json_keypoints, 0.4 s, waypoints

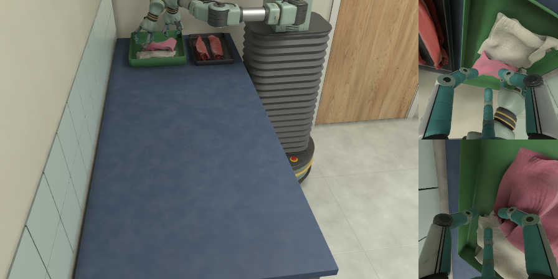R 775 -147 46, 42 7 -90, -88 28 -39, 42, tips 0 -29 146, 25 15 147, -25 15 147. L 617 -61 146, 10 -45 -89, 65 71 -28, 43, tips 0 29 146, 25 -15 147, -25 -14 147. Base. Camera 660 1850 874, -10 -79 -61, -99 13 0
{"right": {"points": [724.4, -155.3, 154.5, 802.7, -155.6, 58.3, 748.0, -138.2, 34.0], "thumb": [0.0, -29.3, 146.5], "index": [25.0, 14.8, 146.6], "middle": [-25.2, 14.7, 146.7]}, "left": {"points": [604.9, -7.0, 253.0, 637.6, -38.5, 137.6, 596.9, -82.7, 155.1], "thumb": [0.0, 29.5, 146.5], "index": [25.0, -14.7, 146.8], "middle": [-25.5, -14.4, 146.9]}, "base": [0.0, 0.0, 0.000]}

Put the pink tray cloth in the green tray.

{"right": {"points": [712.2, -175.3, 246.0, 780.7, -186.1, 143.2, 725.6, -164.5, 123.2], "thumb": [0.0, -29.3, 146.4], "index": [25.0, 14.9, 146.6], "middle": [-25.1, 14.6, 146.8]}, "left": {"points": [579.9, 35.4, 284.6, 614.7, 25.4, 166.0, 569.7, -17.8, 173.0], "index": [24.8, -14.7, 146.8], "middle": [-25.6, -15.1, 146.9]}}
